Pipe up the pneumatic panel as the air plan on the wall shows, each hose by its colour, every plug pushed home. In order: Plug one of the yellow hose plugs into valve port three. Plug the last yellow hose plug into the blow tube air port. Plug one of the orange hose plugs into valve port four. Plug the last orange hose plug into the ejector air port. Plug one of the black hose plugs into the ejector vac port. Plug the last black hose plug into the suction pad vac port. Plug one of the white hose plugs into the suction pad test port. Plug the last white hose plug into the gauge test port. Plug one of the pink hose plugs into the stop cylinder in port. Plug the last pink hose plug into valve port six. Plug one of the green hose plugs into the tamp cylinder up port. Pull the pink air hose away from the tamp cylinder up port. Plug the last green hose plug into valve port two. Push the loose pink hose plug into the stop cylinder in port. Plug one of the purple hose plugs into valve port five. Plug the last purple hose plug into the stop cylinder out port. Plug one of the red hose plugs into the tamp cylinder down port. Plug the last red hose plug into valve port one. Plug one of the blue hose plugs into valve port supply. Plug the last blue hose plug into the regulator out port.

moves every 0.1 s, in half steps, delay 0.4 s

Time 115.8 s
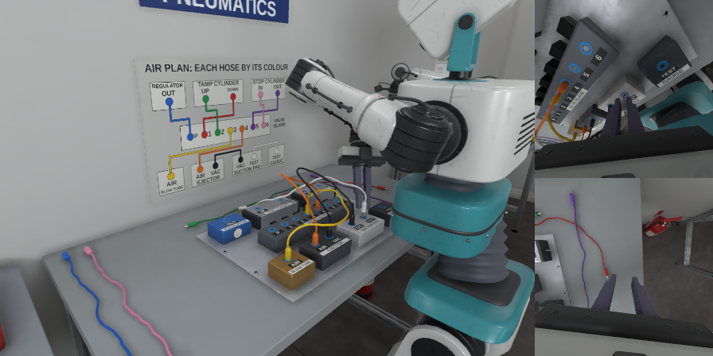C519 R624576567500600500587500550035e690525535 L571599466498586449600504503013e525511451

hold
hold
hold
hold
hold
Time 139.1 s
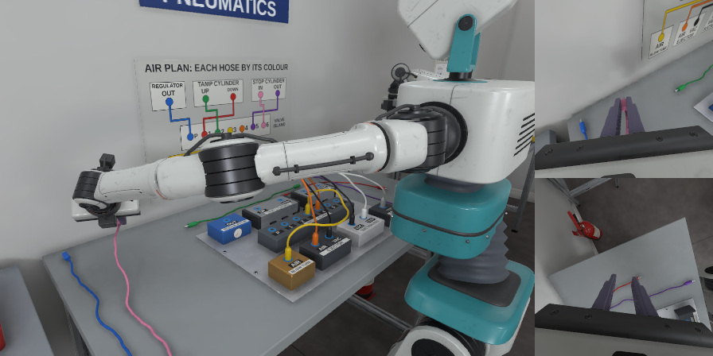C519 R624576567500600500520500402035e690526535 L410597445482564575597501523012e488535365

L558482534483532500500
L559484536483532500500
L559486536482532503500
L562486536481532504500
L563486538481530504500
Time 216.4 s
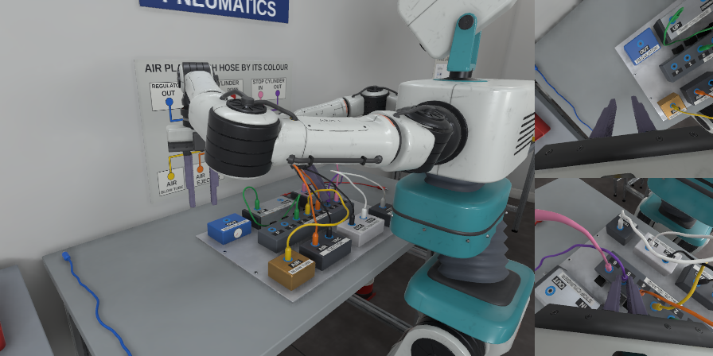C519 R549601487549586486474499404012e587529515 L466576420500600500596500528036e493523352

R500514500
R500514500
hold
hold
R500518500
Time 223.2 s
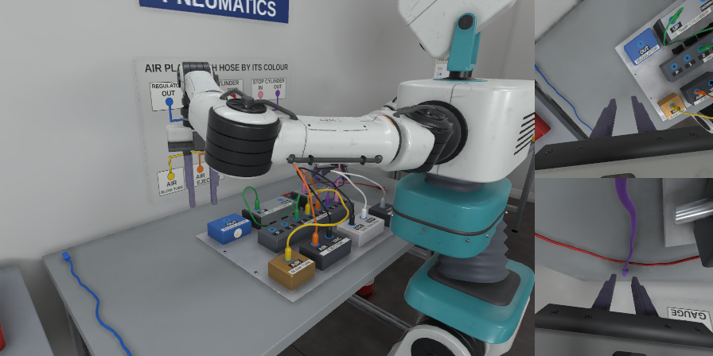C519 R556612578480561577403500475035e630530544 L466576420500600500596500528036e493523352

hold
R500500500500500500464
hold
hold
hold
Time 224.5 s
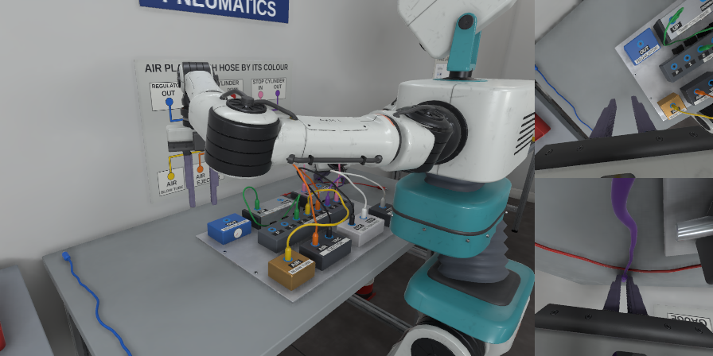C519 R556614578480561577403500474012e629531544 L466576420500600500596500528036e493523352

R495468476467508492500
R495474474465508494500
R496478471465508494500
R496480468465508494500
R495480464464508495500
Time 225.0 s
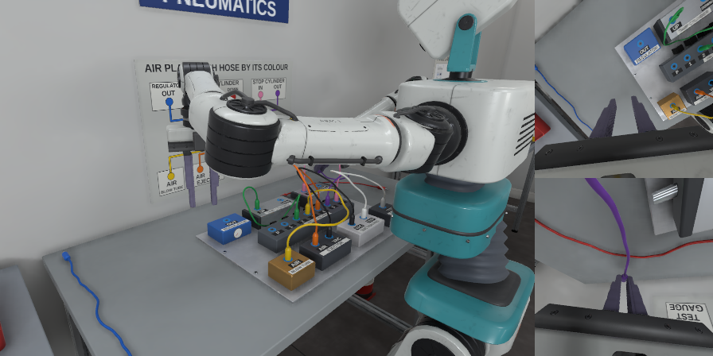C519 R555604574486575565402500479012e632521544 L466576420500600500596500528036e493523352

R494478459464508495500
R495478454465506496500
R498478447465506496500
R497476440465506496500
R494476435463506498500
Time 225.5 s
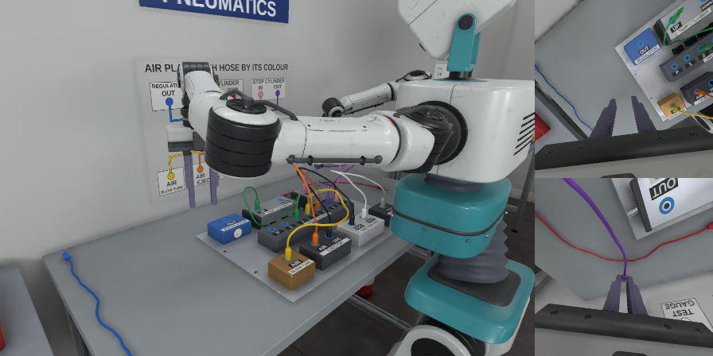C519 R554598565495593537401500486012e631518544 L466576420500600500596500528036e493523352

R492480433463506498500
R494484435463504498500
R494488445463504498500
R492490453463506498500
R494496462463506498500
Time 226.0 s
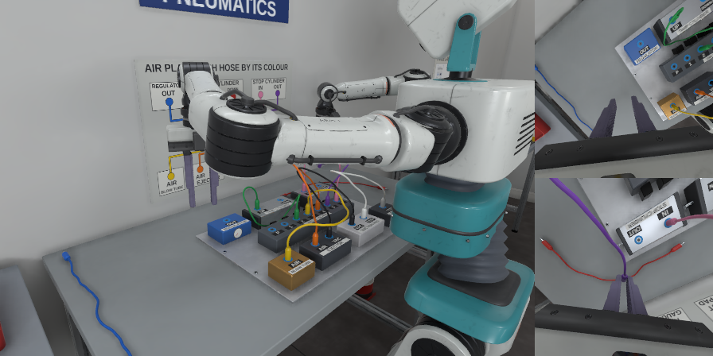C519 R553591549498600503400499492012e628519543 L466576420500600500596500528036e493523352

R493500470464504499500
R492506476464504499500
R493512480464506499500
R495522486467506500500
R494532489471504502500
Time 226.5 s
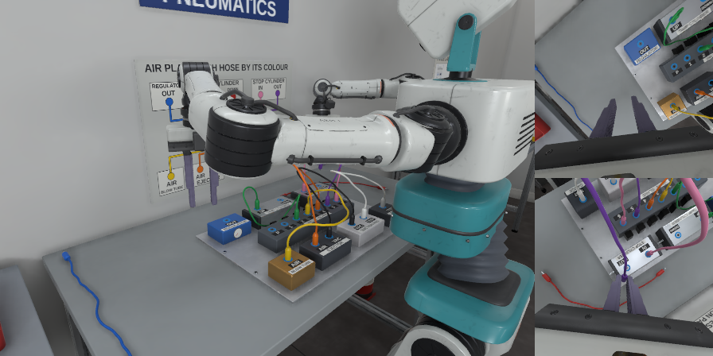C519 R551588536500595469400499497012e624524542 L466576420500600500596500528036e493523352

R495536494483502500500
R499532498494502499500
R500522500
hold
R500504500
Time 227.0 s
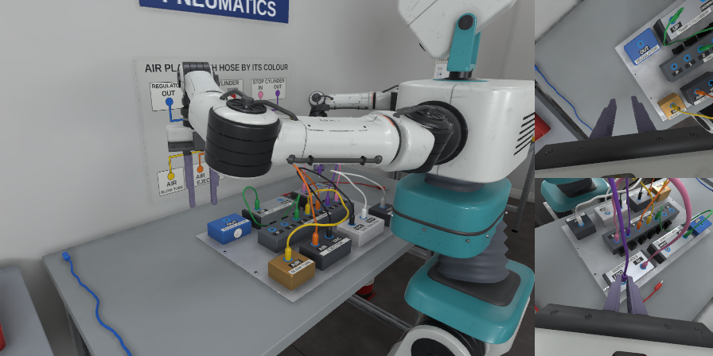C519 R549594531498581441400499502012e619535540 L466576421500600500596500528036e493523352

hold
hold
hold
R502500499496500501500
R503500498494500502500
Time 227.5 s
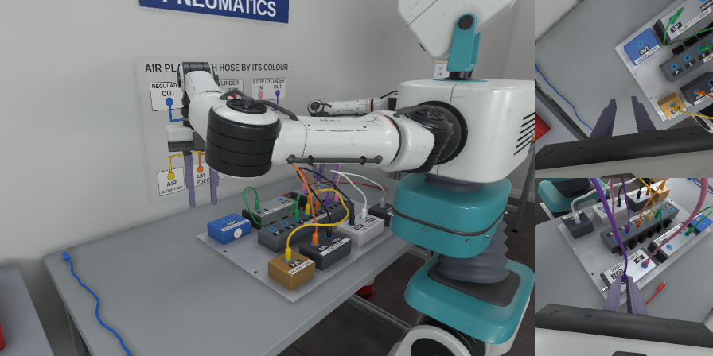C519 R549598531498580441400499502012e618536540 L466576420500600500596500528036e493523352

R502504499
R500506500
R499510498
R500512500
R500510500
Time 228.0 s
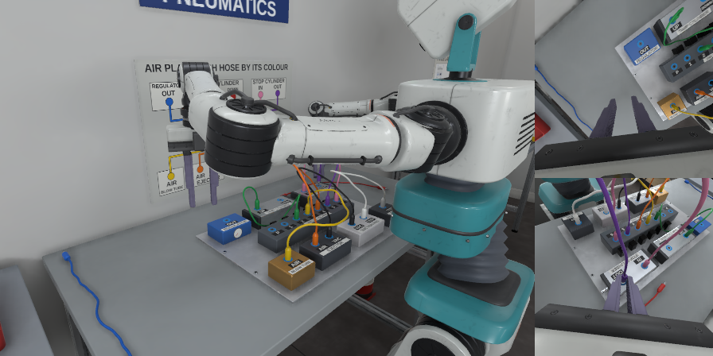C519 R549599531497579438400498502012e619537540 L466576421500600500596500528036e493523352

R500508500500500500500
hold
hold
hold
R500514500
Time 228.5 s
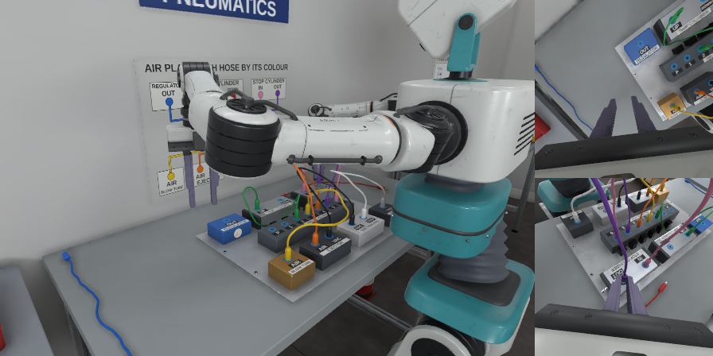C519 R549601531497579438400498502012e618538540 L466576420500600500596500528036e493523352

R500522500
R500528500
R500532500
R500532500
R501526502
hold
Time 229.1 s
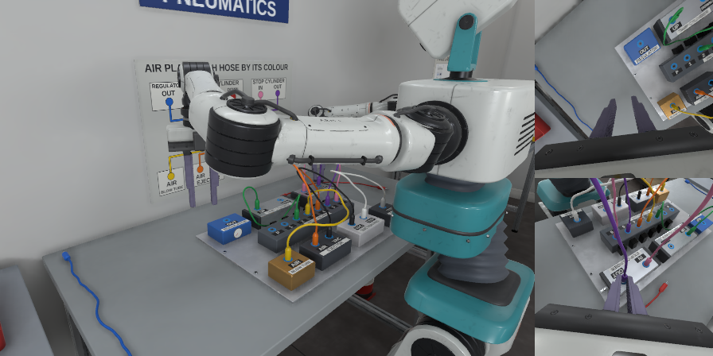C519 R549602531497578437400498502012e618539540 L466576420500600500596500528036e493523352

hold
R501516502
R501506502
R501500502
R500496500502500499514
hold
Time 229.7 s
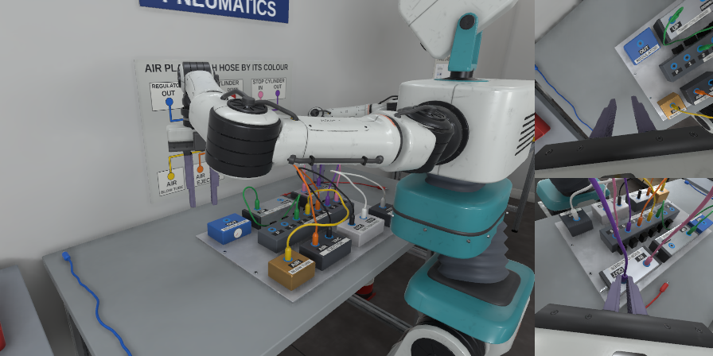C519 R549603531497577437400498502013e617540539 L466576420500600500596500528036e493523352

hold
hold
hold
hold
hold
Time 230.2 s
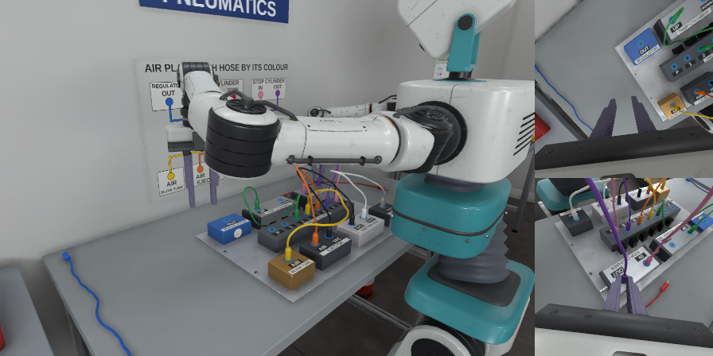C519 R549603531498578438400499502012e618540540 L466576421500600500596500528036e493523352

hold
R502480516
R511462532503496500500
R541464532506486501500
R575480524507476500509
R595494517507470500500
R601506515504468499500e561486522
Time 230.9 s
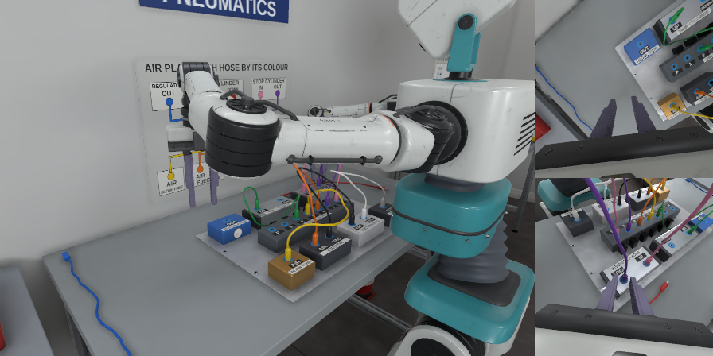C519 R550600533498578438400499502027e617537540 L466576421500600500596500528036e493523352

R603510518498466497500
R602508523492466496500
R602506526489468496500
R602504526488470494500e528496507
R602504529487470492500e522482503
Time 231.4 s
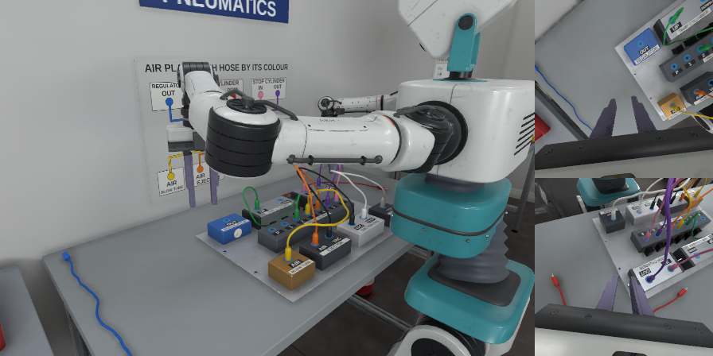C519 R572597539512582444403499477036e633533545 L466576420500600500596500528036e493523352

R599506529488470491500e520476503
R590516523492472493500e518482501 Le500500500
R574528515494476495500e517498502
R544532509498484497500
R518530504
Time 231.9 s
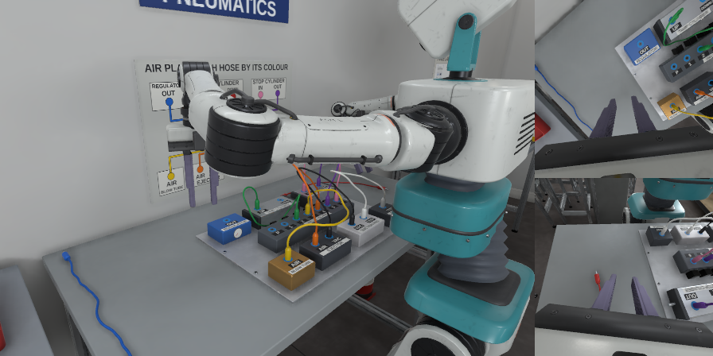C519 R601598546533574442414499449036e641531546 L466576421500600500596500528036e493523352

R503520500
R498510501
hold
hold
hold
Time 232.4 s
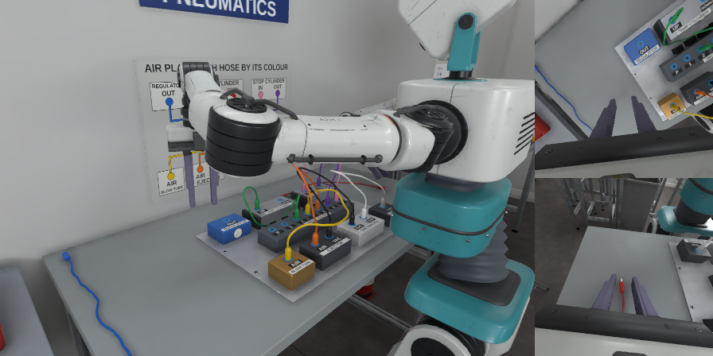C519 R614606549544571445422500437036e643532547 L466576420500600500596500528036e493523352

R499516498499500498500
R499532498
R499534498
R500528500
R500520500
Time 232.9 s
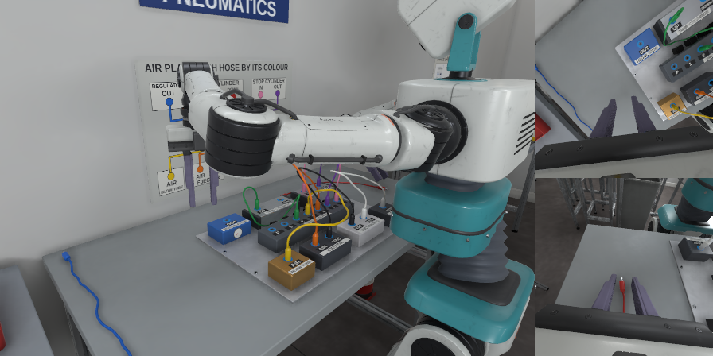C519 R614608549544571445422500437036e642533547 L466576420500600500596500528036e493523352

R500514500
R500508500
hold
hold
R500500500500500500464
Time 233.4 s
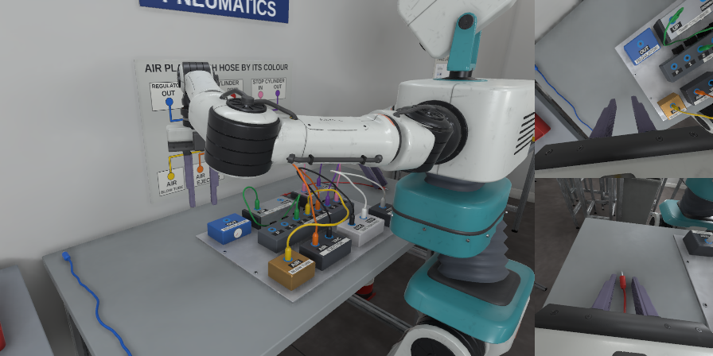C519 R614615549545571445422500437036e640537546 L466576420500600500596500528036e493523352

hold
hold
hold
hold
hold
hold
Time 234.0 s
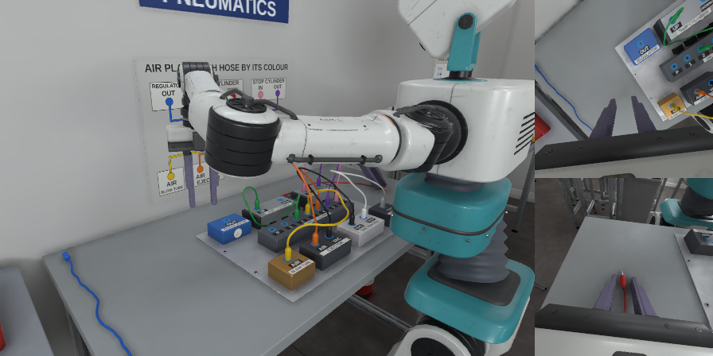C519 R614615549545571445422500437014e640537546 L466576420500600500596500528036e493523352

hold
R496474508501500502500
R490448517506500505500
R481430532513500510500
R471424544518498514500
R461422554522496519500
R452424556523496520500
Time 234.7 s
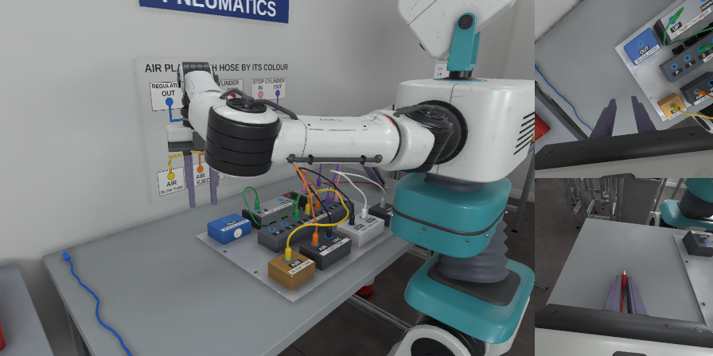C519 R613609551543573447422500437012e642534546 L466576421500600500596500528036e493523352

R446426555526496521500
R442430549527496522500
R437434542526496525500e497454492
R428436534526494525500
R419442518526492525500
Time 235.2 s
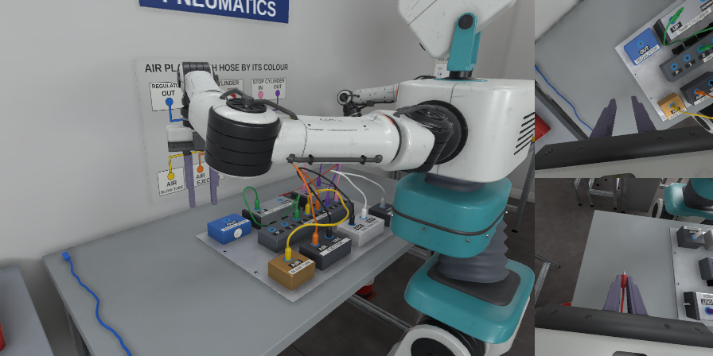C519 R601588565530589465424500435012e642521546 L466576420500600500596500528036e493523352

R411450504525492524500
R406458491522492523500
R400466477522490523500
R402474466520490523500
R403478457517490522500
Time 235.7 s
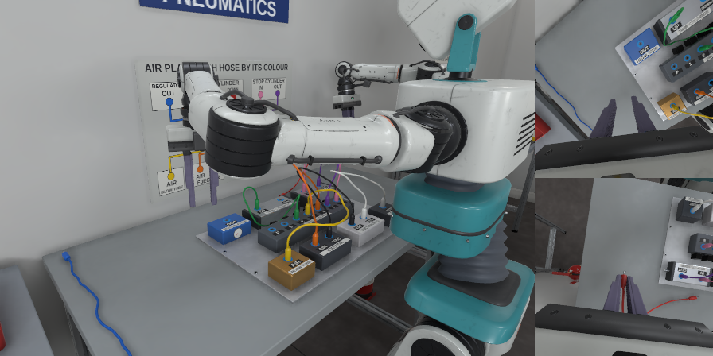C519 R581571572509599490429500430012e640510544 L466576420500600500596500528036e493523352

R404484452516490521500
R406488448516490521500
R408492444514490519500e470486487
R410492443513488520500
R411494442513488520500
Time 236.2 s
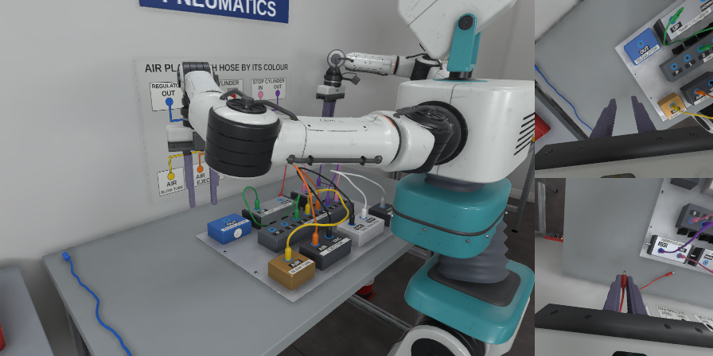C519 R553564563489599508436499423012e634506541 L466576421500600500596500528036e493523352

R412496439513488520500
R413496437513488520500
R414498435513488520500
R416502431511488522500
R419504428511488522500
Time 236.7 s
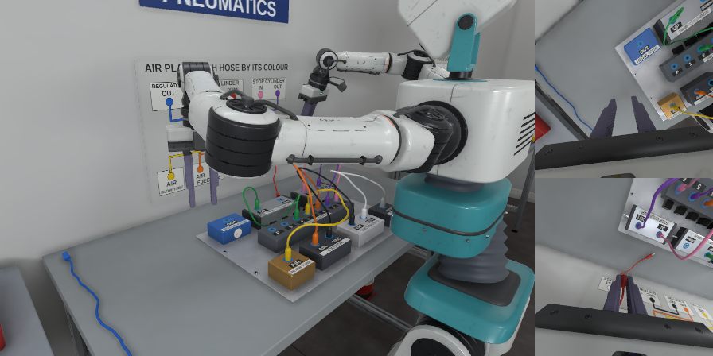C519 R528562547470593519445499417012e623504537 L466576421500600499596500528036e493523352

R425510426511486524500e466500481
R432518423511486524500
R448528417510486523500
R469542416507486520500
R501554422506488515500
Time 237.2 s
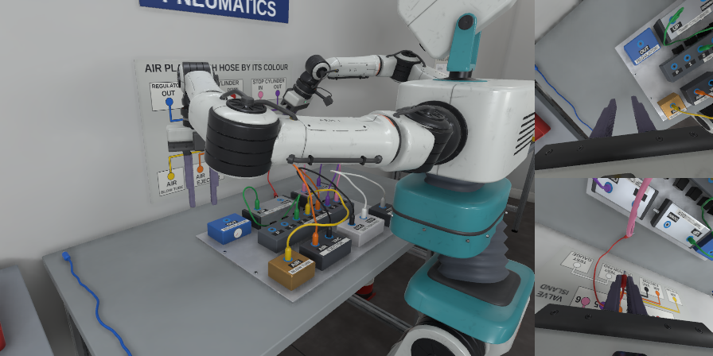C519 R505563527449583524455499411012e612504531 L466576420500600499596500528036e493523352

R528564431503490510500
R548568444502492506500
R558572457500494503500e508528514
R556574468
R549570476499498498500
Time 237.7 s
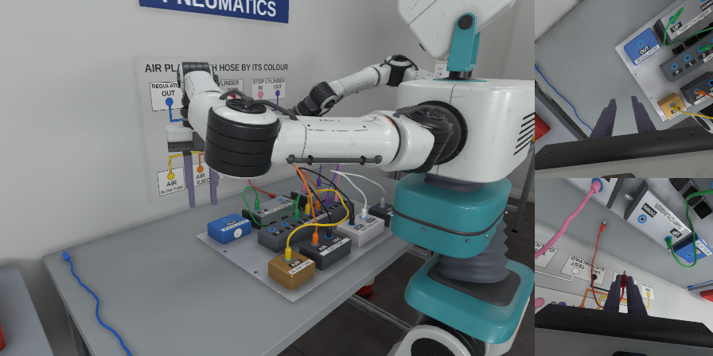C519 R500576505434571523466499406012e606508530 L466576420500600500596500528036e493523352

R530556487
R512538496500500497500
R502522499
R498510501
hold
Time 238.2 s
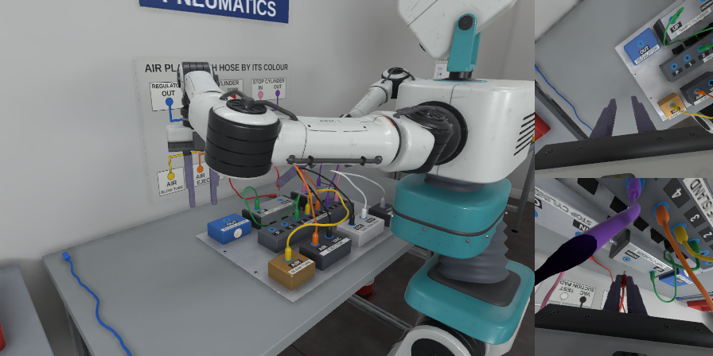C519 R514594497432571520469498405012e607518533 L466576420500600500596500528036e493523352

hold
hold
hold
hold
R503502498
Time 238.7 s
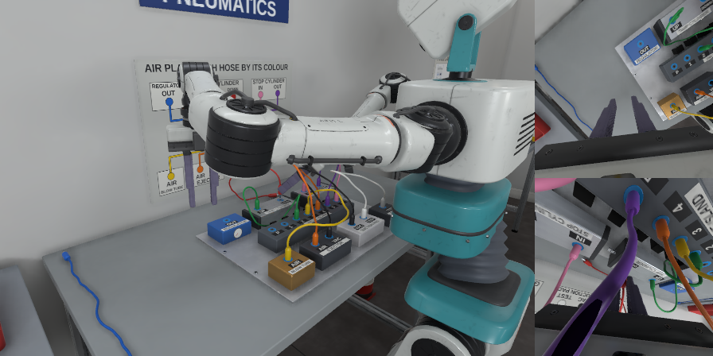C519 R514597497433571520469498405012e607520533 L466576420500600500596500528036e493523352

R504504495
R502504496e495500496
R500506500e495500496
R498508501e500500500
R500512500
R500510500
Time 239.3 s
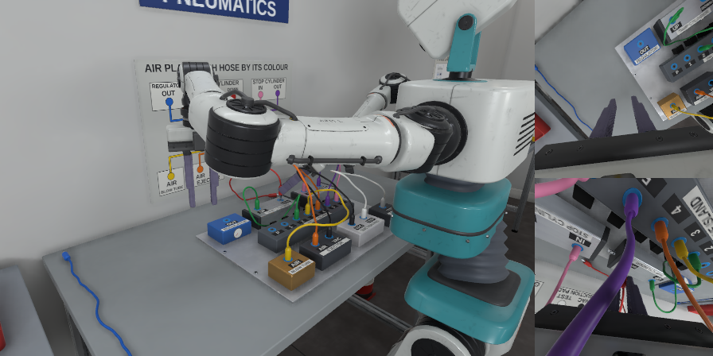C519 R514598496433571520469498405012e606521533 L466576420500600500596500528036e493523352

R502508499
hold
hold
hold
hold
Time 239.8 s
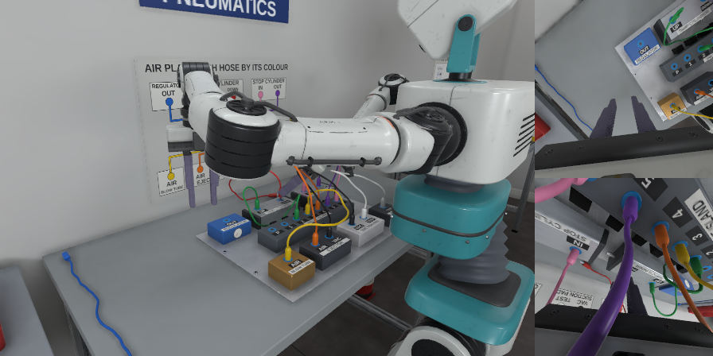C519 R514600496433571521469499405012e606522533 L466576420500600500596500528036e493524352

R500514500
R500522500
R500528500
R502532499
R504532499
R504532499
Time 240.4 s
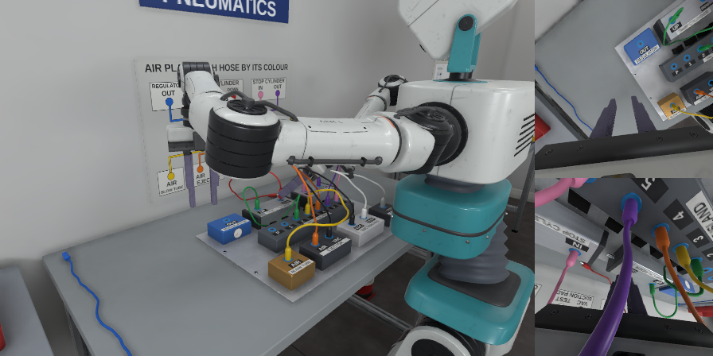C519 R514601496432570521469499405012e606523533 L466576420500600500596500528036e493524352

hold
hold
hold
hold
hold
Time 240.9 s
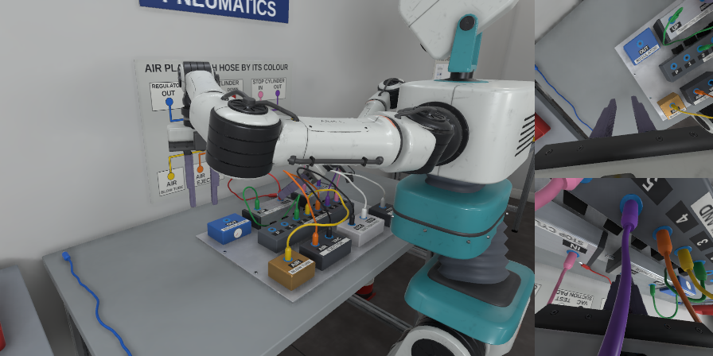C519 R514602496430568522469499405012e606525533 L467576420500600500596501528036e493524352

R504536499
R504542499
hold
hold
hold
hold
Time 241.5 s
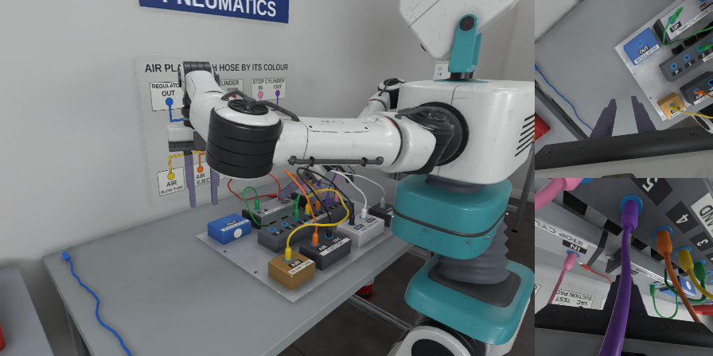C519 R514603496431569521469499405013e606526533 L467576420500600500596500528036e493524352

hold
hold
R504520499
R504510499e499486498
R503502498
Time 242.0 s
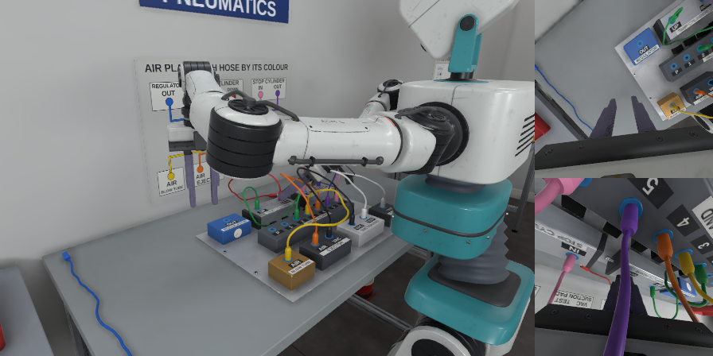C519 R514603496430568522469499405012e606526533 L467576420500600500596501528036e493524352

R503498498499500496514
R503498498499500498500
hold
hold
hold
hold
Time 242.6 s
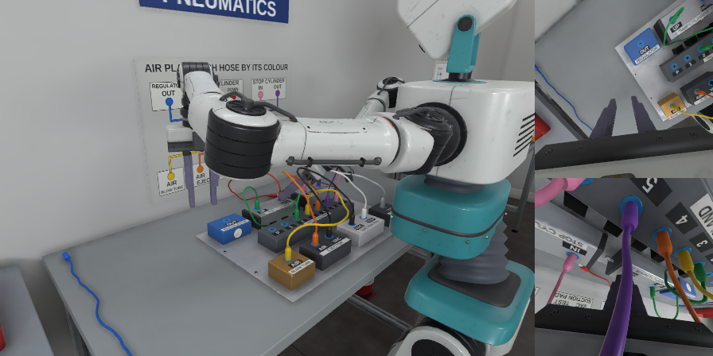C519 R514603496432571521469499405012e605524533 L466576420500600500596500528036e493524352

hold
hold
hold
hold
hold
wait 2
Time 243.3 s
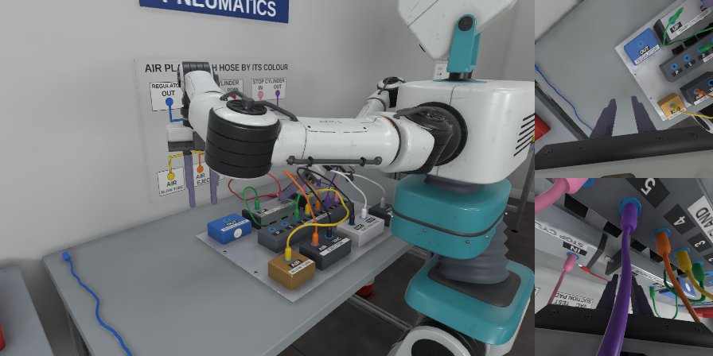C519 R514603496432571521469498405026e606524533 L466576420500600500596500528036e493524352

R500500500
R509488498 L506498515504504502500
R526470491 L517496540510510503500
R532450479500494497500e516456505 L528492567518516504500
R525430464497484492500e520434500 L531490592522522503500
R521416454496478488509e522424493 L532492603522526503500
R515412454496476485500e523422488 L530494607524528502500
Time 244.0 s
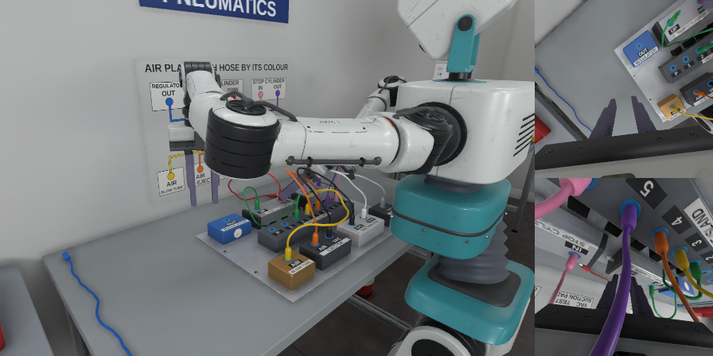C519 R517600495432571520469498405026e607522534 L468576424499600503597501525036e493523353

R515410456497476482500 L530494610526530501500
R521408464498480481500 L530496610526530501500
R535410484497488480500 L527498610524528499500
R550418507498498477500 L527498610523528498500
R565432526499504478500 L527502610522530496500
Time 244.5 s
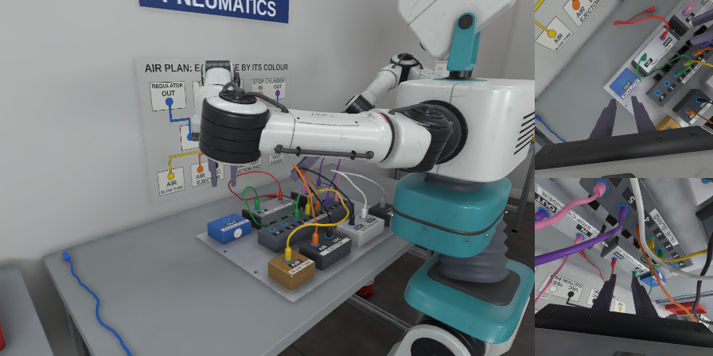C519 R523577484438579506488498401035e614502532 L477573452500597525600500500036e489521363

R572446543498508481500 L527504610522530496500
R578460557497512482500e570488517 L529508608524530495500
R581470564497512482500e575494516 L529514608522528493500
R582480569498510484500 L531520604521528492500e502526573
R581486572499510486500 L534526602523528490500e505532576
